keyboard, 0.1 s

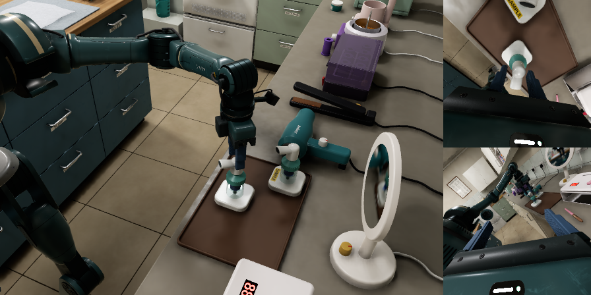R -343 507 333, 66 7 75, 67 39 -63, 110. L 54 626 688, 4 100 -1, 26 -2 -96, 41. Camera 767, 2 66 75, 100 -3 0

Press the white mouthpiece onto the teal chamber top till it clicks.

L> a4 r5 w7 e4 l4
